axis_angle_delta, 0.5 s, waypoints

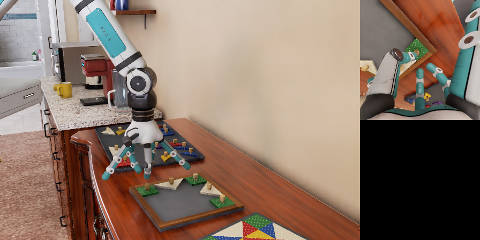R 567 35 67, 0 0 -100, -48 88 0, 31, tips 0 -23 147, 111 -36 130, 14 19 147, -14 19 147, -111 -36 131. Camera 875 -911 499, -21 94 -28, 98 21 -1

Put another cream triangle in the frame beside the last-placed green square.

position: -10.9 15.8 0.5; rotation: -0.06 0.86 0.51 0.2; gripper: 3.2; thumb: 0.0 0.0 0.0; index: 0.1 0.0 -0.1; middle: 0.0 0.1 0.0; ring: 0.0 0.1 0.0; little: -0.3 -0.1 -0.3
